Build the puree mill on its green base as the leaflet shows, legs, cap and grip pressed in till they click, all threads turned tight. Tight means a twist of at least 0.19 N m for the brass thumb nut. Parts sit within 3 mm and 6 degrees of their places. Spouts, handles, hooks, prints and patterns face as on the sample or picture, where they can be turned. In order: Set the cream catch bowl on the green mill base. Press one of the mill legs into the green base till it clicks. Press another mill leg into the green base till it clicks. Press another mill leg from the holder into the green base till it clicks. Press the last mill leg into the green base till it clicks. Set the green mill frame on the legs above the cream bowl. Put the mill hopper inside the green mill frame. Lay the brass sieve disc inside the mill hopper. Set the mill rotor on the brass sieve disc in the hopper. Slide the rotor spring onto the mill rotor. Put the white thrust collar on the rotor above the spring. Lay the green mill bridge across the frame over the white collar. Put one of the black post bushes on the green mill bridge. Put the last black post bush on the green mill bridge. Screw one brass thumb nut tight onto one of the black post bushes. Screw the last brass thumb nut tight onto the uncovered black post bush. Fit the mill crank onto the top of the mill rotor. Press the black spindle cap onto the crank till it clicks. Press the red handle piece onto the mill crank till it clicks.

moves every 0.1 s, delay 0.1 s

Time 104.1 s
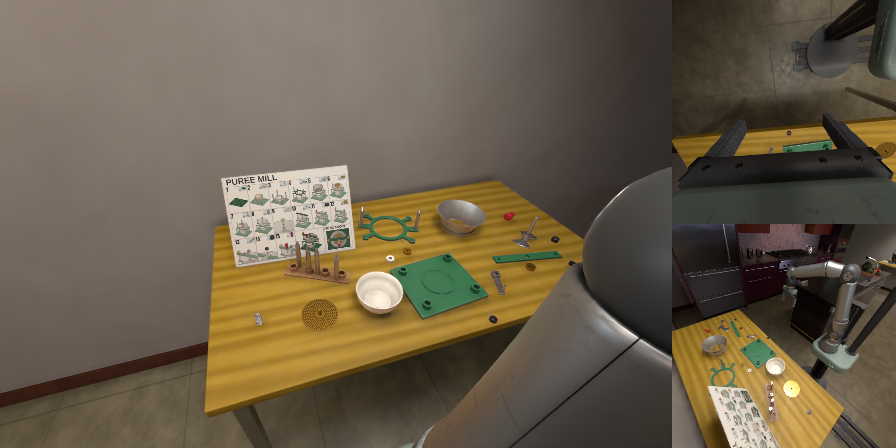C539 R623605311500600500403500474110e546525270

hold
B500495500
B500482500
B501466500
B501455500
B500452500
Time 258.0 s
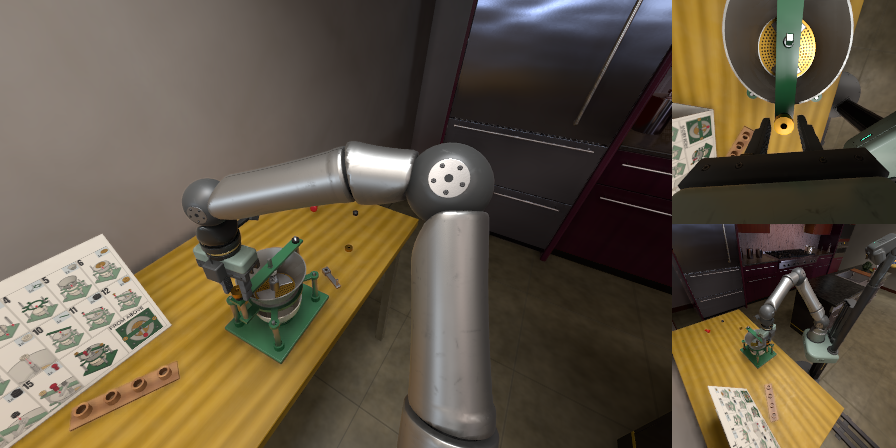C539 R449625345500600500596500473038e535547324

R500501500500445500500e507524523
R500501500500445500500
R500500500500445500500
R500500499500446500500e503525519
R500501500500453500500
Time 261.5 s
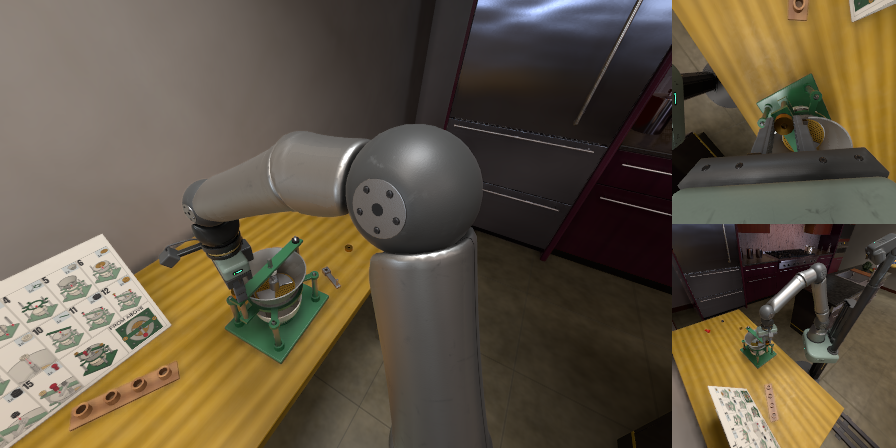C539 R449626345500600500449500586027e515530294

R499500500500554500500
R500500500500547500500
R500500500500537500500
R500500500500521500500
hold
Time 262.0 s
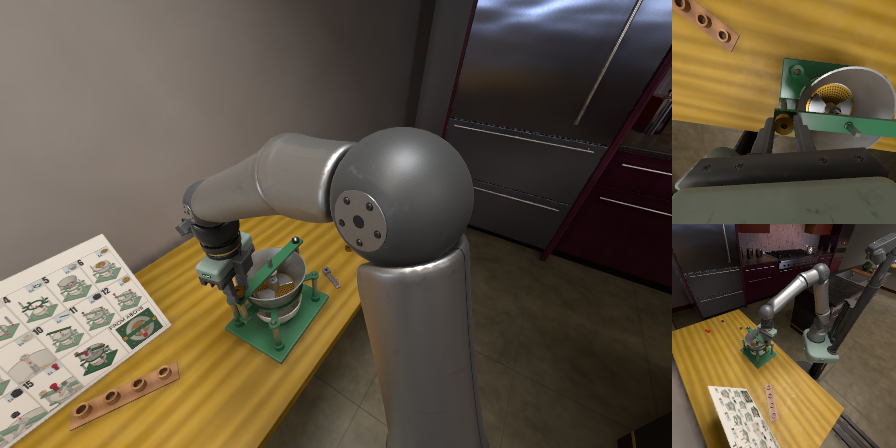C539 R449626345500600500538500593027e512530291

hold
R500500500500484500511
R500500500500467500500
R500500500500455500500e506501506
R500500500500447500500
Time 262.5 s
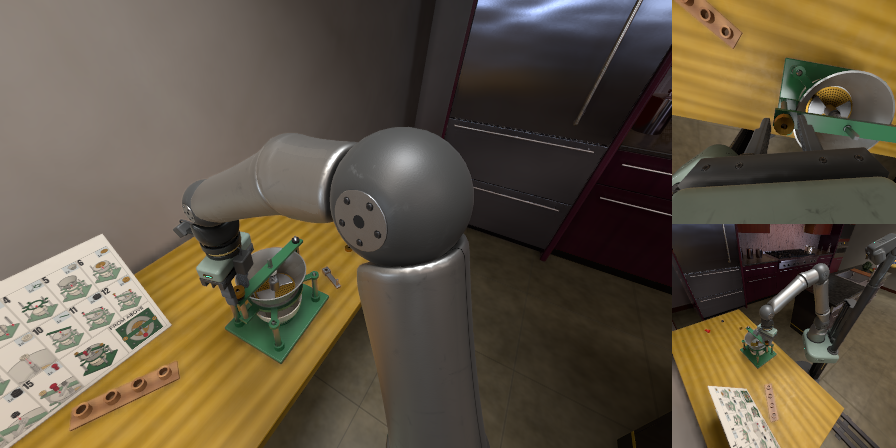C539 R449626345500600500520500598038e512530292

R500500501500444500500
R500500500500443500500
R500500500500443500500
R500500499500442500500e508502509
R500500500500442500500
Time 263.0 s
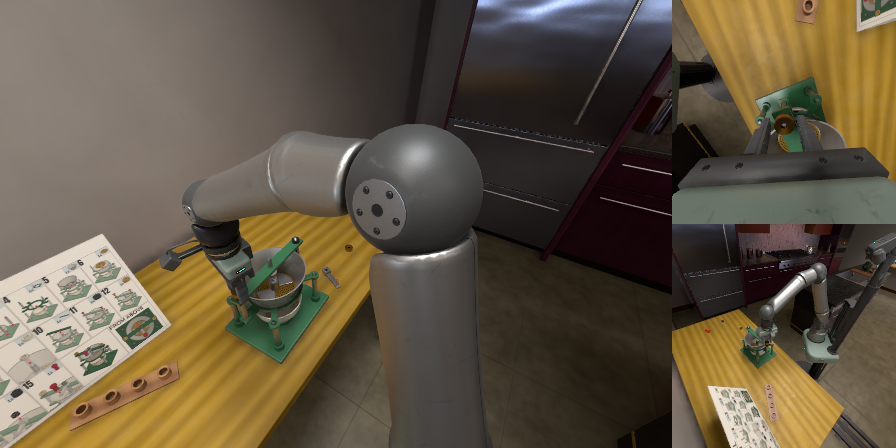C539 R449626345500600500424500565038e515531295

R500500500500443500500
R500500500500443500500
R500500500500443500500
R500500500500444500500e510505514
R500500500500443499500
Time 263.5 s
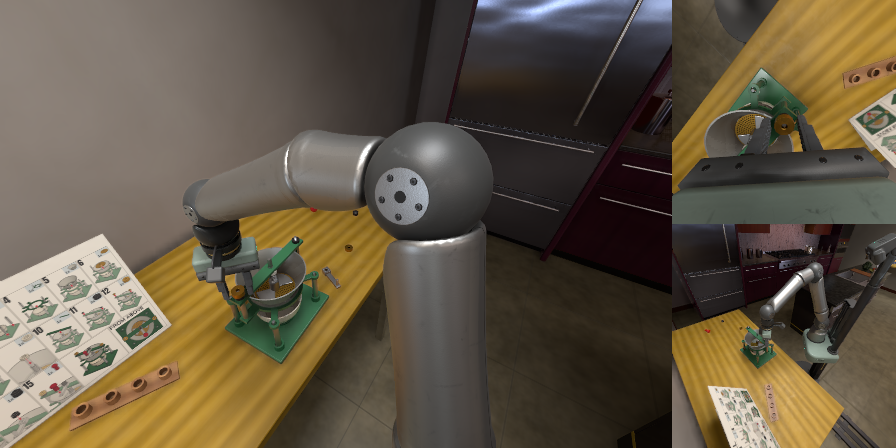C539 R449626345500600500408500462038e520532299

R501500501500443500500
R500500500500443500500
R500500500500443500500e512509518
R499501500500443500500
R500501500500443500500
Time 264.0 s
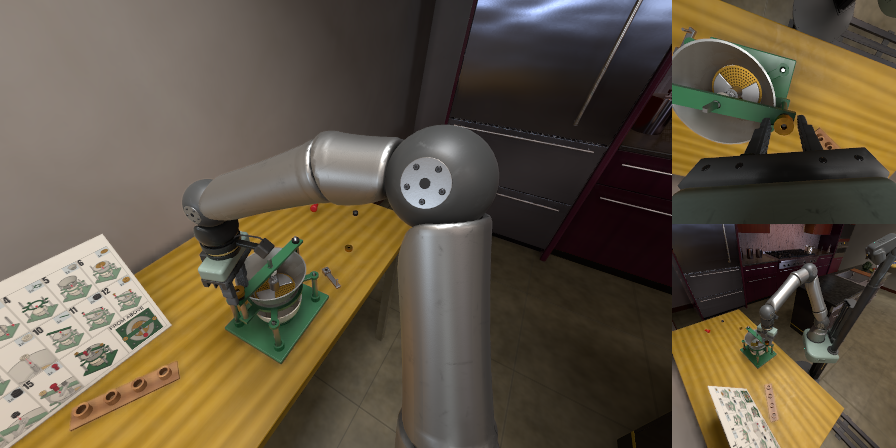C539 R449626345500600500492500400038e526536308

R500500499500443500500e513515522
R500500500500443500500
R500500501500444500500
R500500500500444500500e512520525
R500500500500445500500
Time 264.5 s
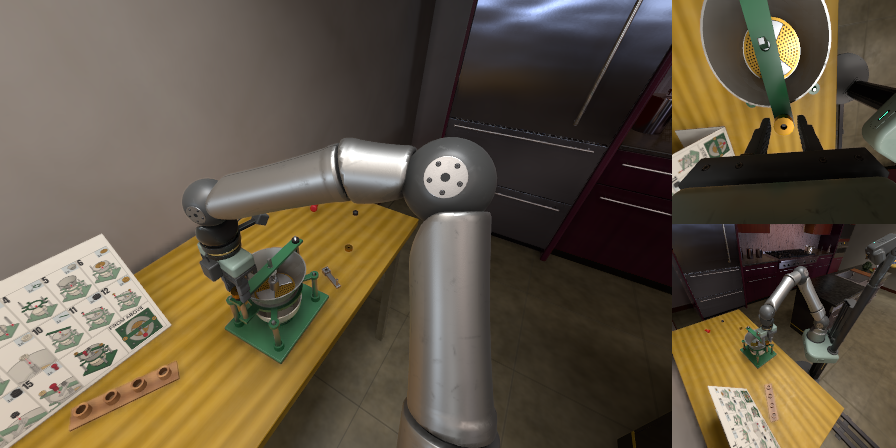C539 R449626345500600500585500447038e533544320

R500501500500451500500
R500501499500464500478
R500500500500494500500
R500500500500525500500e497491491
R500500500500544500500
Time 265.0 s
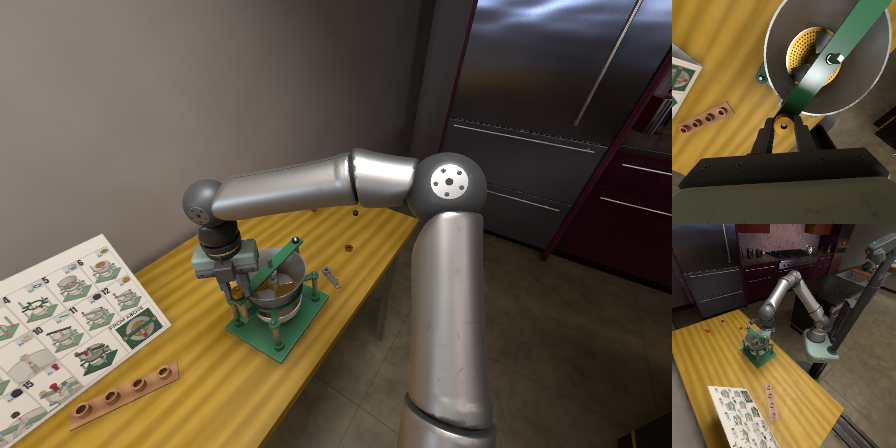C539 R449626345500600500599500517027e537551328

R500500500500554500500
R500500500500557500500
R500500500500557500500e488482477
R501500500500557499500
R501500500500556499500
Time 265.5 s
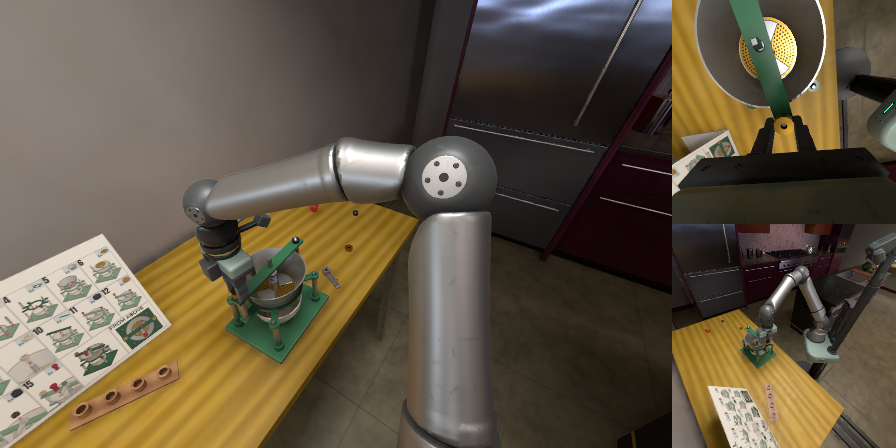C539 R449626345499600500567500426027e531541317

R500500500500481500500e505506508
hold
hold
hold
hold
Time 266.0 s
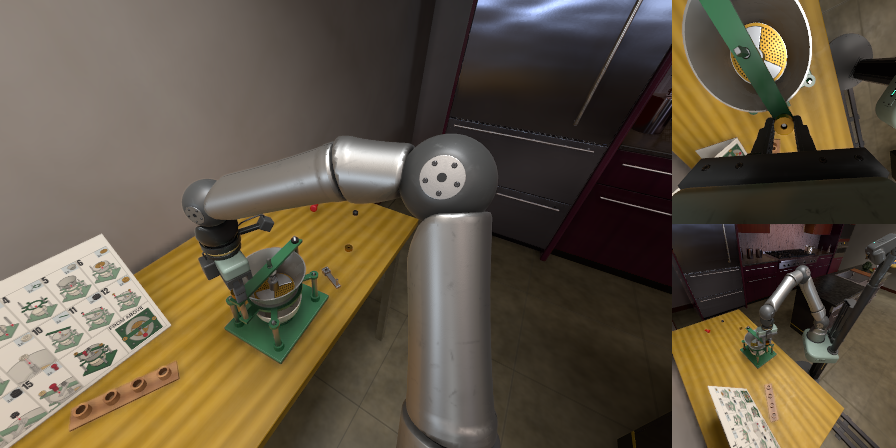C539 R449626345500600500561500421026e531541316

R499500500500498500513
R499498500500499501500
R499489500
R501479500
R503478504500498500500
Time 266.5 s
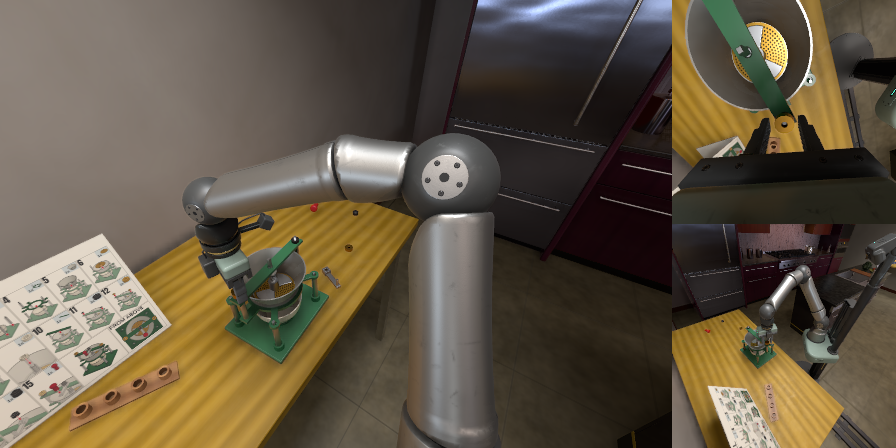C539 R449624345499600499562500421039e531540315

R507482509
R514491519500497500500
R521499530500495499500
R528503541500494500500
R534504548500492500503
